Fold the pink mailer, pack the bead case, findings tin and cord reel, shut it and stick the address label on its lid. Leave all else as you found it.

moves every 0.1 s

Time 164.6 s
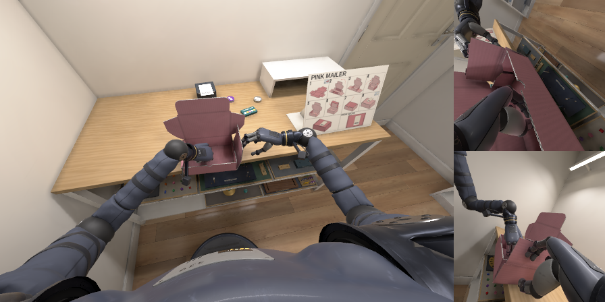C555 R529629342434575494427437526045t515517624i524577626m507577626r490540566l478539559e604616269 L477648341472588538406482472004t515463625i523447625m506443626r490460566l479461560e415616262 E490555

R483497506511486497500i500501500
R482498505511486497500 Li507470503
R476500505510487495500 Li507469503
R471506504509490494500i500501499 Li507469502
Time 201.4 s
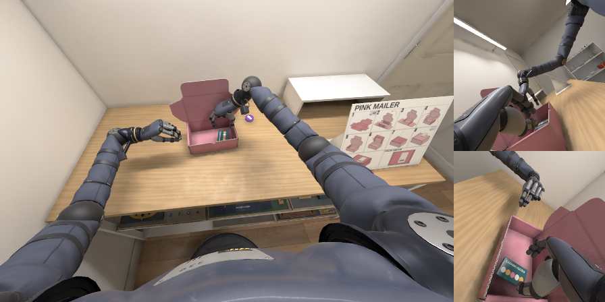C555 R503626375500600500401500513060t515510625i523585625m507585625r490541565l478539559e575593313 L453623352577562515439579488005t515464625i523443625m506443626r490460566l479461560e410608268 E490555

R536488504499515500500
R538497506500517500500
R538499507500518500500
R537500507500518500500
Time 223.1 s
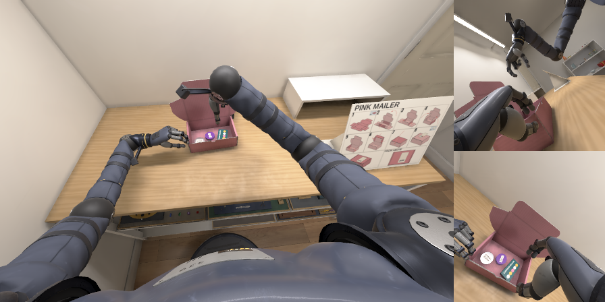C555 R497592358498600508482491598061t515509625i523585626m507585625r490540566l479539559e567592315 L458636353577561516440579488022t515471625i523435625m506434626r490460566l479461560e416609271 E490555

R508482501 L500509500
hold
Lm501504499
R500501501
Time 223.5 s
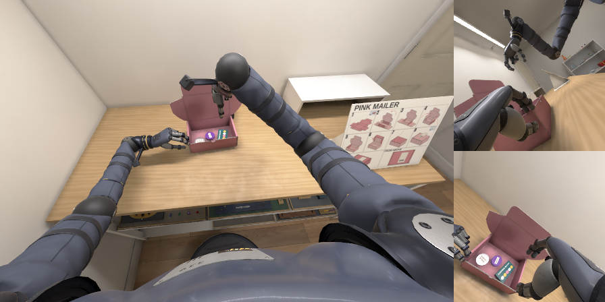C555 R499588359498599510480490597061t515509625i523585626m507585625r490540566l479539559e568590316 L458637354578561516440579488024t515471625i524433626m506431626r490460566l479461560e416609272 E490555

Rt505502500i500503500m500501500 Lm500505499
Rt531519499i501519497m500512502r500500505l500500501 Lm500506499
Rt552543486i502538488m499536498r499507532l499500516 Li500503499
Rt550564468i503548477m498555486r494547553l493521540 Lm500506499
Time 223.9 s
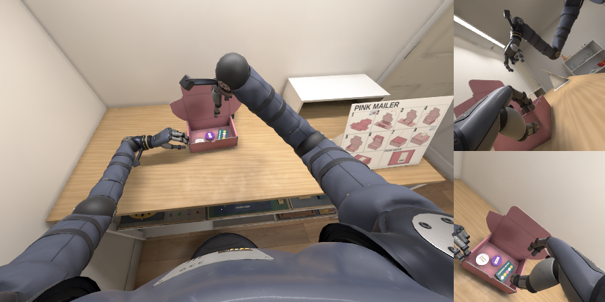C555 R499588358498599510480490597061t544524624i524603623m507598627r490539575l478538563e568590316 L458637354578561516440579488024t515472625i524433626m507432626r490460566l479461560e416609272 E490555

Rt520573455i502539476m498550481r493592535l482563538 Lm499507498
Rt490559460m498530483r494593504l482578513 Li500503499
Rt482534477i500509491m499513489l485560490 Lm499507498
Rt491511492i500503496m500508492l495529483 Lm500507498
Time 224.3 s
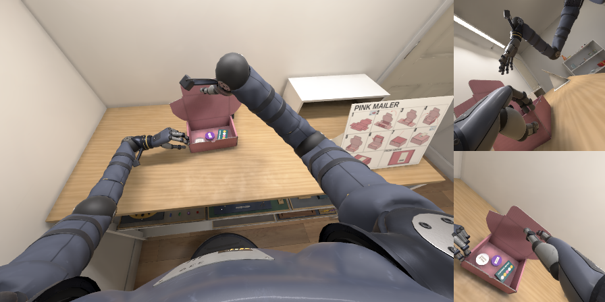C555 R499588358498599510480490597030t561600576i527642599m504648608r483635607l460612595e568590316 L458637354578561516440579488023t515472625i524435625m506433625r490460566l479461560e416609272 E490555

Rt494503499r500508493l500510491 Lm500508499
R496496509m500503497r500506495l501505495
R489487523r500505495 Li499502500
R483485535t499501500 Lm500508498
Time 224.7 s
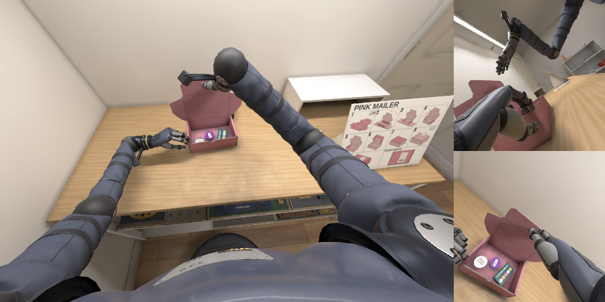C555 R497585363498600510480490597030t556603575i527643597m504653602r483644599l460622586e565587318 L457637354578561516440579488022t515472625i524435625m506434626r490460566l479461560e416609272 E490555

R482492540t500501499e483480510
R484505537e493481508
R489518530e498491504
R495523512502501501500t501500500e503506498
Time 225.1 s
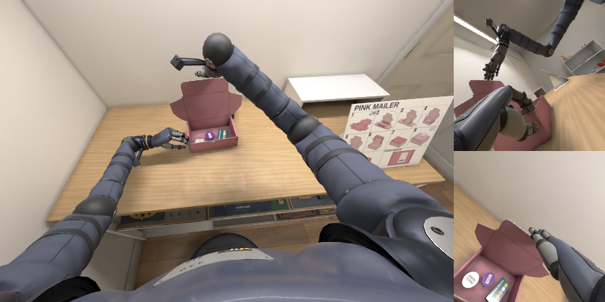C555 R491586378499600509480491598029t556604574i527643597m504653602r483645597l460623585e561580321 L458637354578561516440579488023t515472625i524435625m507434626r490460566l479461560e416609272 E490555

R500519488503501501500e511516493 Lm499509497
R504516474507500502500t499500500
R506521473512500502500t497501500
R505529478515500503500t496501500i500499501
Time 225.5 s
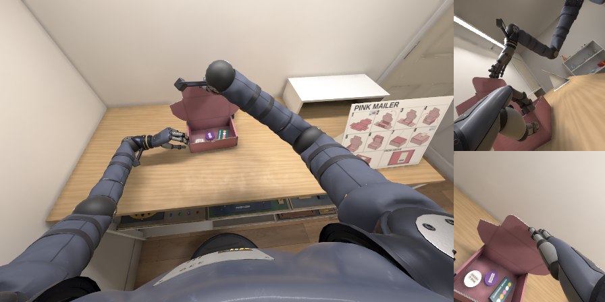C555 R491593372496598518481482597030t557603574i527644596m504653602r483645597l460623585e568589317 L458637354578561516440579489022t515472625i524435625m506434626r490460566l479461560e416609272 E490555

R503533483516500503500t496501500 L500505500
R502536485513500502500t501500500r499499501 Li500501500
R502540486507500501500i500499502
R503538489496500499500i500496506r500498503
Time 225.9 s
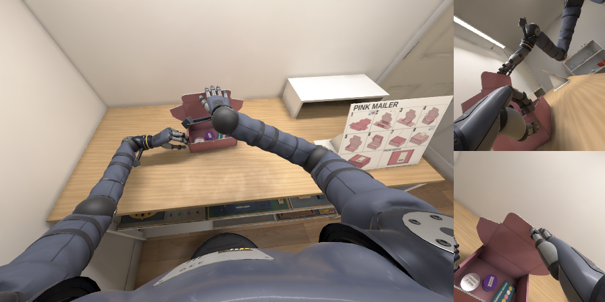C554 R492604364491590544483456588033t555604574i527647591m504657598r482649592l460622586e576601309 L458637354577561517440579488022t515472625i524436625m506435625r490460566l479461560e416609273 E490555

R502533494484500497500i500495507m500496505r500495507
R501526503477500495500i500494508m500495506e492494507 Li500499500m501508497
R499516511476500495500i500494507m500496505r500495506l500502498
R499513511480500495500i500493508m500494507r500493508 Li500499500
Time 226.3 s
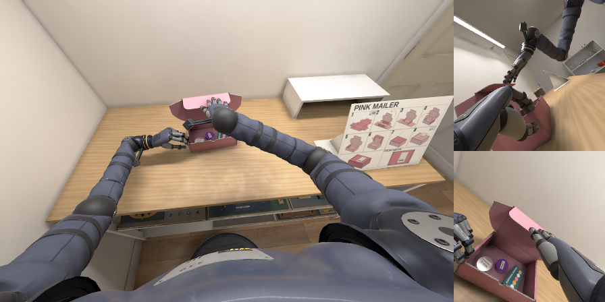C555 R493612362495597524481476595031t556604574i527644597m505657597r482646597l460622586e574600309 L458637354578561516440579488022t515472625i524435625m507434625r490460566l479461560e416609273 E490555

R499509507m500493508r500497504l500501499
R500506503494500499500i500501499m499491510r500501499
Ri500503497m499492510
R502503494m499492509r500503497
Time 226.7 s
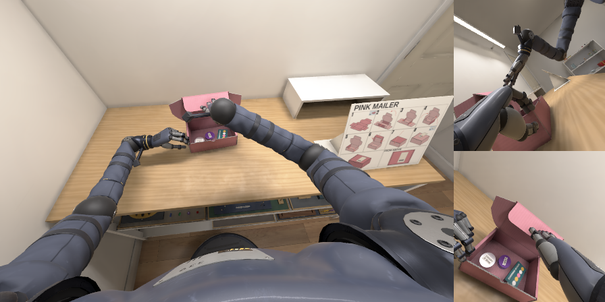C555 R493613363496599517481483597030t556604574i527642599m505657597r482642601l460623585e572599311 L458637354578561516440579488022t515472625i524434625m507434625r490460566l479461560e416609273 E490555

R506498481m499492510r500503496 Lm499509498
R511493472m500491510r500503496
R516490470m500492509r500502497
R521491472m500494506
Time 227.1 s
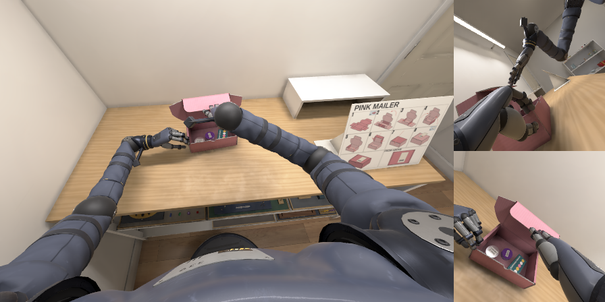C555 R497610352497599515481484597027t556604574i527643597m504649606r483642601l460623585e576600309 L458637354578561516440579488023t515472625i524434625m507434626r490460566l479461560e416609272 E490555

R523491473r500503497e519499495 Lm499510497
R518493480m500505495e515497497
R508497491m500507493r500503497
Rm500506493r500502497
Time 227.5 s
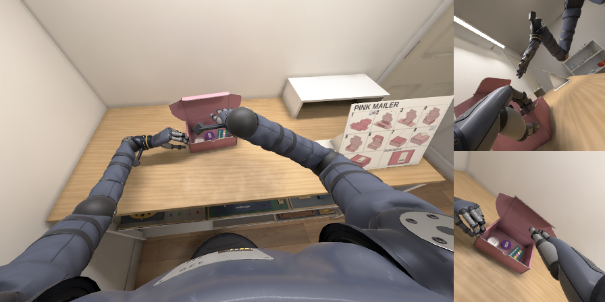C555 R504607344497599514481485597028t555604574i527643597m504650605r483645598l460623585e582600307 L458637354578561516440579488022t515472625i524434625m506435625r490460566l479461560e416609272 E490555

R499501501
hold
R512500502m500501499r500501498 L496495498
R532499505 L488476496
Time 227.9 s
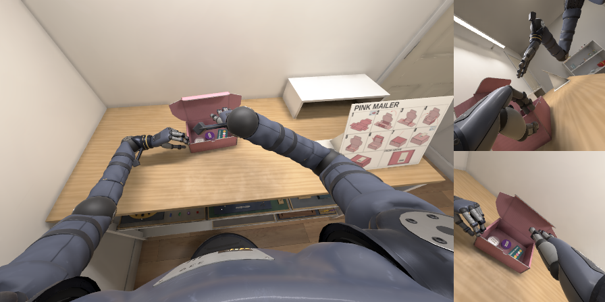C555 R505607343497599514481486597029t555604574i527643597m504653602r483644599l460623585e584600306 L458636354578561516440579488022t515472625i524434625m506435625r490460566l479461560e416609271 E490555

R547498506 L479460492
R553498505 L473455488m500496501
R552498506499500501500 L474463490496499498500m500492502
R550497509498501503500r499503497e550481473 L480474497489496495500
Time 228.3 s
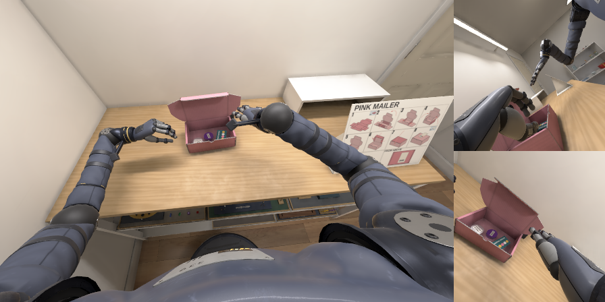C555 R527606346497599513481487597029t555604574i527643597m504653601r483642601l460623585e605596297 L447619350577562515440579485020t515472625i524434625m506439624r490460566l479461560e406608266 E490555

R541497514495502507500 L488483503485495493500m500495501
R526496517492503511500r499503497 L494488505484494493500e493497497
R513496518491504514500r500502497 L497491507483494493500
R505495518491504515500 L497493507483494493500
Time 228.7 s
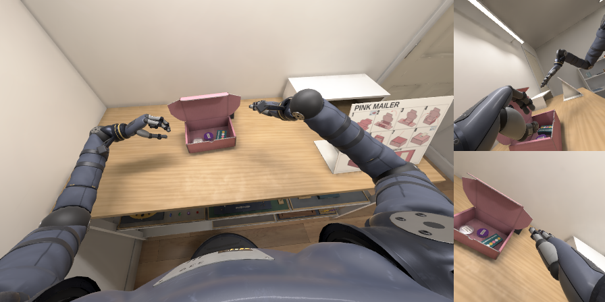C555 R539605351485599505485493599029t555604574i527643597m504653602r482645597l460623585e616590290 L444613350582557509449578465022t515471625i524434625m506435625r490460566l479461560e403606264 E490555

R501495518491504515500 L498494507484494493500
R499496517490504515500r500501498 L498494506484494494500
R498496516490504515500 L499495506484494494500
R498496517491504515500 L499495507484494494500
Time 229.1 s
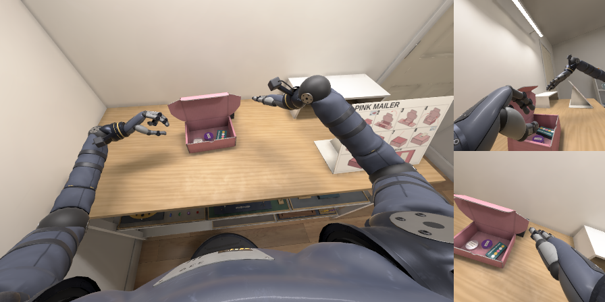C555 R538602359460591491492507599029t555604574i527643597m504653602r483643600l460623585e615592291 L443610353587549502462570440022t515471625i524434625m506435625r490460566l479461560e403607263 E490555

R497496517491505515500 L499495507484494493500
R497497516491505515500 L499494507484493493500
R497497516491504515500 L499495506483493494500
R497498516490504515500r500503497 L499495506484494494500e492497495
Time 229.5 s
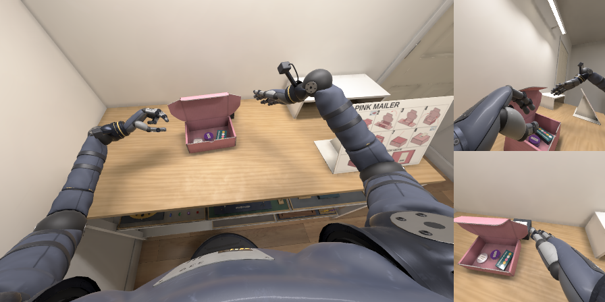C555 R537601365442580483495518598029t555604574i527643597m504653602r483642601l460623585e611594293 L443607356591541500473558423022t515471625i524434625m506435625r490460566l479461560e402607261 E490555

R497497516490504515500 L499495506484494493500
R497498516491504515500r500503496 L499494507484494493500
R497497516491504515500r500502497 L500495507484494494500
R497497515490504515500r500501499 L500495506484494494500
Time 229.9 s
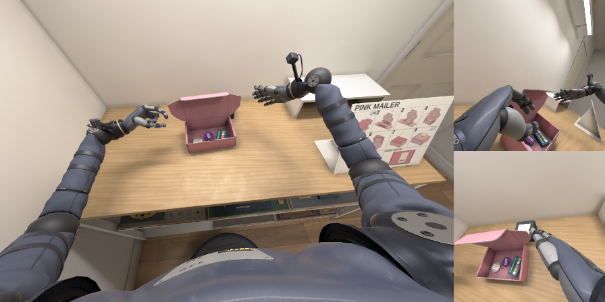C555 R534599373423559475495532594029t555604574i527643597m504653602r483645597l460623585e606596296 L443604359595531499487537408022t515471625i524434625m506435625r490460566l479461560e399605260 E490555

R497497516491505515500r500499500 L499494506484494493500
R496498516491505515500r500499501 L499494506484494493500
R496498515491504515500 L499495506483494494500
R496498515490504515500 L499495506483493494500
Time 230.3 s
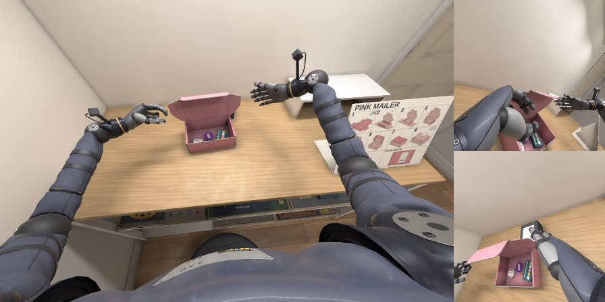C555 R532596380411536474492544589029t555604574i527643597m504653602r483645597l460623585e600599298 L443602362598521501498513401022t515471625i524434625m506435625r490460566l479461560e396603259 E490555

R496498515490504515500 L500495506484493494500
R496498515491504515500 L500495505484494493500
R496498515491504515500 L499494505484494493500e488486500
R496498515490504514500 L499494506484494494500
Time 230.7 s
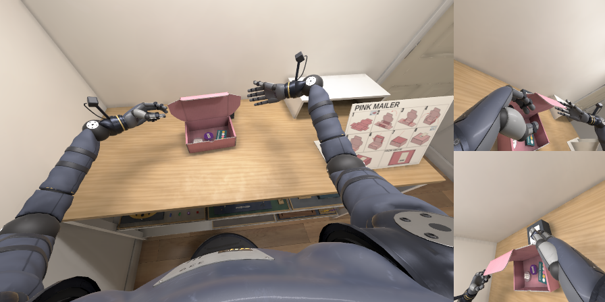C555 R530595386404511475485554583029t555604574i527643597m504653602r483645597l460623585e593600301 L442599365599512506508489401022t515471625i524434625m506435625r490460566l479461560e391598258 E490555

R496499511492504511500 L499494506484494494500
R498499505 L500494505483494493500
R500500501 L499494505483494493500
R500499500500500500500 L500494505484494494500
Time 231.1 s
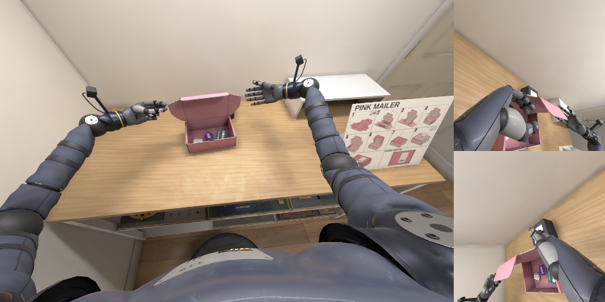C555 R529594390402500478482558579029t555604574i527643597m504653602r483645597l460623585e590601302 L442596368599505513514464408022t515471625i524434625m506435625r490460566l479461560e387592259 E490555

R500500500 L500495505484494494500
L500494506483494494500
L500495505487495495500
hold
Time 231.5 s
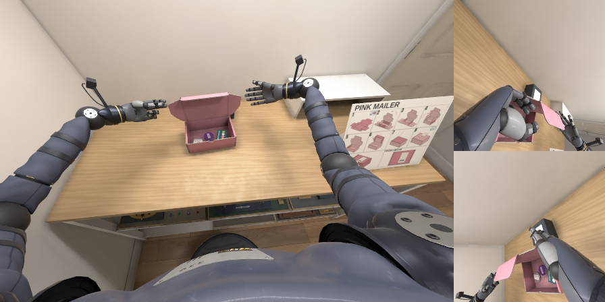C555 R529594390402500478482558579029t555604574i527643597m504653602r483645597l460623585e590601302 L442594370598500521517443420022t515471625i524434625m506435625r490460566l479461560e385586261 E490555

hold
L499500500500500500500
hold
Lt505499500i500496501m500499501
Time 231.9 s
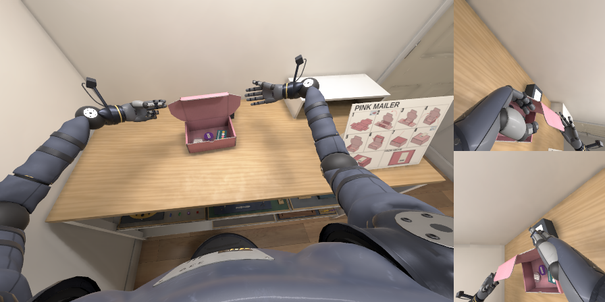C555 R529594390402500478482558579029t555604574i527643597m504653602r483645597l460623585e590601303 L442594370598500522517442421022t515471625i524434625m506435625r490460566l479461560e385586261 E490555

L501499499t528486496i502477501m501486504r500501505l500501501
Lt547467484i503446491m501462504r499493532l499500516
L500500500t546450468i503435477m499433491r494453553l492478540
Lt522442457i501449475m498432478r493408535l483435537
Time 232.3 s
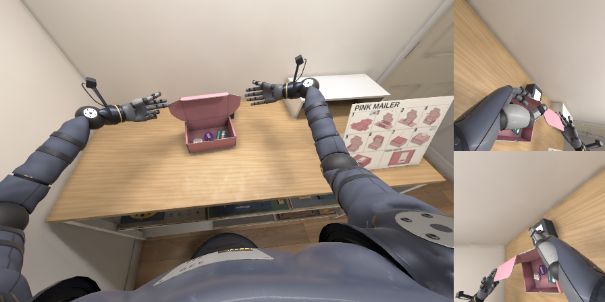C555 R529594390402500478482558579029t555604574i527643597m504653602r483645597l460623585e590601303 L442594370598500522517442421038t560444612i527386620m507397630r489454599l478460578e385586261 E490555

Lt496451461m498455478r494407504l482420511
Lt491473477i499491492m499479484l487441490
Lt488489493i500497496m499490490
Lt494497500i500497496r500492493l500492493
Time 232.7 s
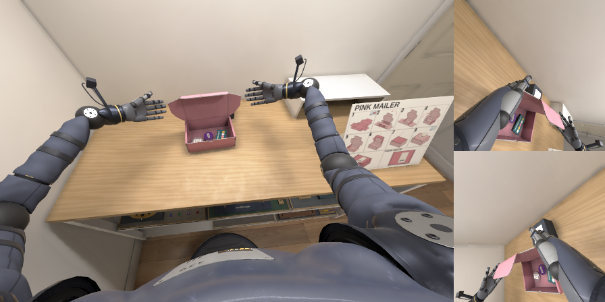C555 R529594390402500478482558579029t555604574i527643597m504653602r483645597l460623585e590601302 L442594370598500522517442421027t560398574i526360601m505351606r483362604l460383591e385586261 E490555

R497500508499501500500 L497500509499501500500i500497496m500496496r500494495l500495495
R491502523498502500500 L492502527498502500500r500495495l500496496
R481503528497503500500 L496503539497503499500t498499500
R471504521 L509504539497503499500t501500500l500499499
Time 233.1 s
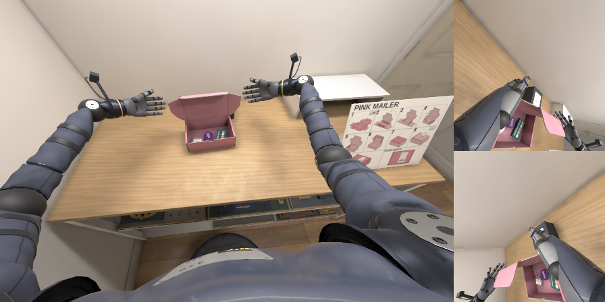C555 R525594397402499481484560578029t555604574i527643597m504653602r483645597l460623585e584597308 L440594380598500519515440422029t556396575i526357597m504347602r483356598l460378586e391586271 E490555

R465502508499502499500 L524502528
R462499498 L537499515e516496519
R467499489500501499500 L537499503500498501500t499500500
R477501483500503498500 L528500492499497502500
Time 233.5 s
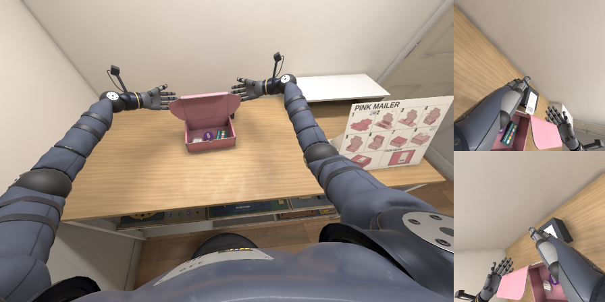C555 R510595398402500482486561578029t555604574i527643597m504653602r483645597l460623585e577598309 L453595388598500518514439422030t557396574i526357597m505347602r483355597l460377585e399585280 E490555

R486504482500506495500 L519505487498494505500
R488505484501509493500 L517505488498491507500
R489506488502511492500e512509488 L516505492499488508500
R489506492502513491500 L514506496499488509500
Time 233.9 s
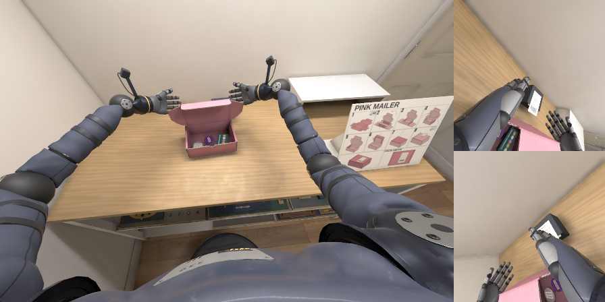C555 R505598392401511495502561580029t555604574i527643597m504653602r483645597l460623585e582604304 L460598384595511530530439427030t555396574i526357597m505347602r483355597l460377585e393580276 E490555

R488507495501513491500 L514507499498488509500
R485507496501512492500 L516507501498488509500
R484508498501512492500 L516508504498487508500l499500500
R482509499501513491500 L517508506499486508500
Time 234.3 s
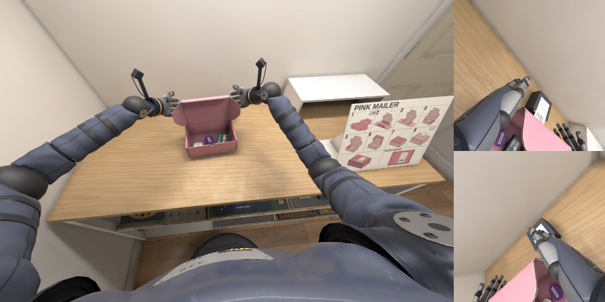C555 R500601391404525513525557578029t555604574i527643597m504653602r483645597l460623585e581605302 L465601385586525545551443435030t555396574i526357597m505347602r483355597l460377585e393577279 E490555

R480507499501511493500 L519506506499488507500
R477504497501507496500 L522504506499493504500
R480502497 L519502505500496502500l501500500
R489501499500501500500 L510502503e508501506
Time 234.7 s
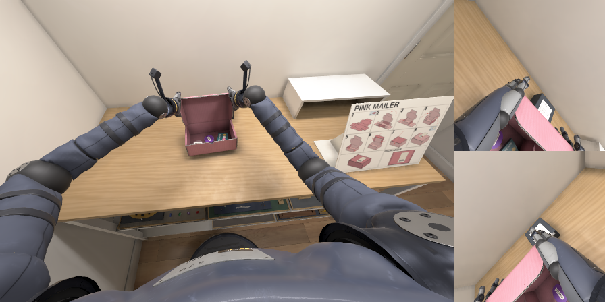C555 R493603390408532524538553576029t555604574i527643597m504653602r483645597l460623585e574607303 L472603386578532554562447442030t555396574i526357597m505347602r483355597l459377585e401581284 E490555

L505501501t499499500
L503501501500500499500
Rl500498503 Ll500502503
Rl500497503 Lt500500499
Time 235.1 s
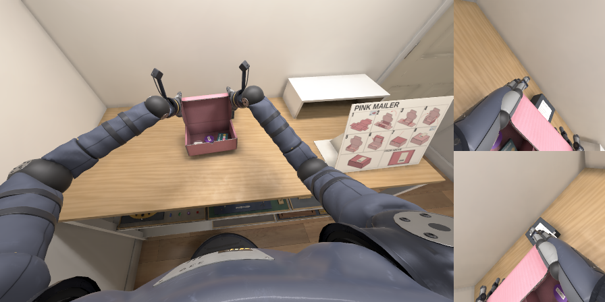C555 R492603390408532525539553576029t556604574i527643597m504653602r483645597l460625583e574607303 L473603387577532555563448442029t555396574i526357597m505347602r483355597l460375583e401580284 E490555

Lt501500500l501503504
R498501500l499498503 Ll500502502
R498502495504500502500l500497504 L503502496504500500500l500502502
R500504488510500503500 L505503489510500501500l500502502
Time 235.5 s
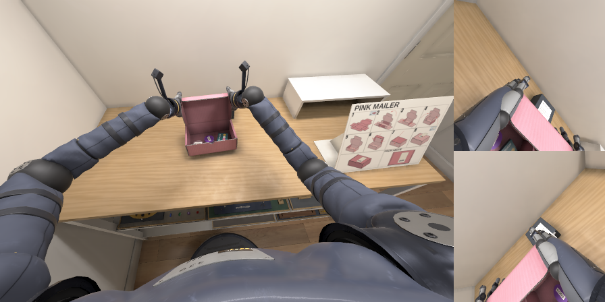C555 R492603389408531526539551577029t556604574i527643597m504653602r483645597l460625583e574608301 L473603386577532556563449441029t556396574i526357597m505347602r483355597l460375583e401581283 E490555

R501505484513500503500l500495505 L505504484514500501500t499500500l501504504
R501505483514499504500t500499500 L506505484515501501500l501504505e501535478
R500507483516499504500 L505507484516501501500e506543474
R501509482517500505500 L506508483518500501500e511547470
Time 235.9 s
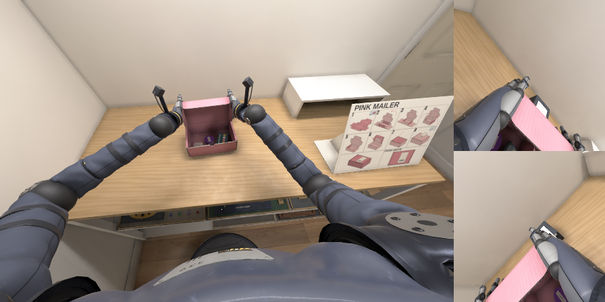C555 R494604383408522531537534586030t555604574i527643597m504653602r483645597l460624584e579616291 L474604379576522561565466432029t555396574i526357597m505347602r483355597l460376583e400593275 E490555

R501510480518500505500t501500500l500496505 L506509482519500501500t499499500l500505505e516548466
R501511481518499505500t499501500l500496505 L506511482519500501500t501500500l500505505e523549462
R501513482518499505500t499501500 L506513483519500501500t499500500l501505506e530550459
R501515483518499505500t499500500 L506514483519501501500e539549456
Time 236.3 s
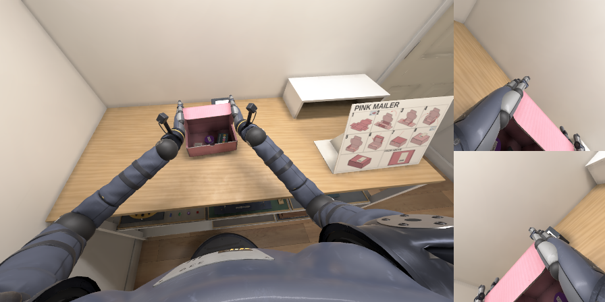C555 R495607375407509535536511593029t555604574i527643597m504653602r483645597l460624584e580624276 L476607371575509565566489426029t556396574i526357597m505347602r483355597l460376584e407612260 E490555

R501515483513498503500l500495505 L505516484513502502500l501505506e533537462
R501515484506495500500 L504516485505504502500t499500501l500506506e517519474
R502516486501494497500t502500500l499495506 L503516486500505504500t502501500
R502518487500493494500t501500500l498494506 L503518486498506506500l498507507
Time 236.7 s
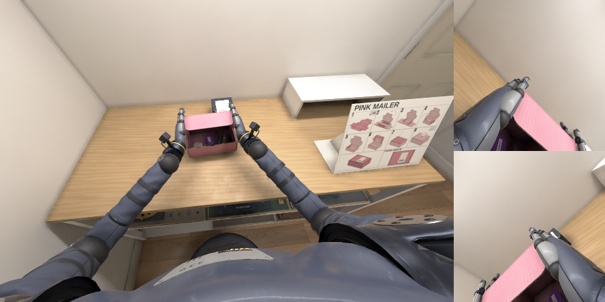C555 R496612369405505532532498595030t555604574i527643597m504653602r483645597l462624584e584626269 L476612365577505563563501422029t555396574i526357597m505347602r483355597l462376584e413621248 E490555

R502521487501492490500t499500500l498494506 L502521486497508509500t499499500l497506506
R503523487501492486500t498501500l498496504 L502523486497508513500t502500500l497506506
R502522490501494486500l498495505 L501522490497506513500
R501518494501496489500i500501499 L500519494497504511500t497499501
